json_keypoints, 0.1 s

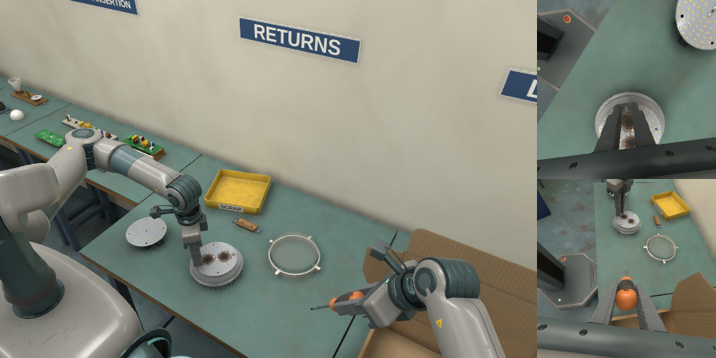R 421 -349 272, 15 55 -82, 97 -26 0, 32. L 467 120 58, 0 0 -100, 70 71 0, 19. Base. Camera -49 -470 968, 65 42 -63, 54 -84 -1
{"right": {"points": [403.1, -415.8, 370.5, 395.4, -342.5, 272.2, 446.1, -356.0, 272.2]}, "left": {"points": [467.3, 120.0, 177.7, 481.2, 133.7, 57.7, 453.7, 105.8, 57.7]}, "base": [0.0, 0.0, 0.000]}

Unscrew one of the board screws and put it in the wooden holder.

{"right": {"points": [403.0, -415.8, 370.7, 411.0, -346.7, 272.4, 430.4, -351.8, 272.4]}, "left": {"points": [467.6, 119.6, 176.9, 486.0, 126.1, 56.9, 449.1, 112.8, 57.0]}, "base": [-0.1, -0.1, 0.000]}
